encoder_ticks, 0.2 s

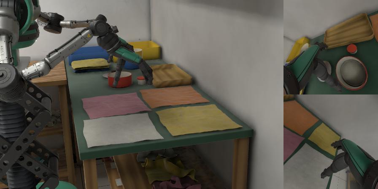R joints -1 46 16 124 45 -82 15, 441 -362 170, 0 0 -100, 100 0 0, 96, tips 15 -12 123, 21 106 124, 4 106 125, -13 107 122, -28 104 102. L joints 49 53 -57 116 27 -89 81, 495 223 118, 1 -1 -100, -88 -47 0, 96, tips 15 29 113, 21 -123 113, 4 -126 111, -12 -126 109, -29 -121 88. Torso joints 284. Base. Camera 227 -1599 533, 19 93 -31, 98 -21 -4
2041,2577,2225,3456,2556,1115,2214,96,15,-12,123,21,106,124,4,106,125,-13,107,122,-28,104,102,2600,2651,1397,3373,2355,1032,2969,96,15,29,113,21,-123,113,4,-126,111,-12,-126,109,-29,-121,88,284,0,0,2048

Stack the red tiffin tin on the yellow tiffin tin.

2040,2577,2225,3457,2556,1115,2214,96,15,-12,123,21,106,124,4,106,125,-13,107,122,-28,104,102,2591,2601,1373,3384,2319,999,2993,96,15,31,111,22,-124,112,4,-126,113,-12,-125,109,-29,-121,88,284,0,0,2048
